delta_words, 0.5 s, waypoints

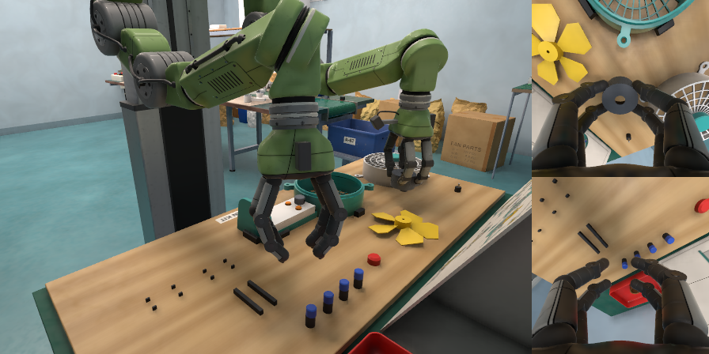R 37 240 370, 3 98 -21, 99 0 13, 30, tips 18 -23 147, 18 23 147, -18 23 146, -18 -23 147. L 304 274 695, 0 100 0, -13 0 99, 32, tips 19 23 146, 18 -25 146, -18 -24 146, -18 23 146. Base. Camera 351, -1 37 93, 100 2 0

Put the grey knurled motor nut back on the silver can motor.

R right 0t500500500i500500500m500500500r500500500 L left 39 up 70 away 1 ccw 13 close 15t499479492i501529488m501528489r501472489 B500500500
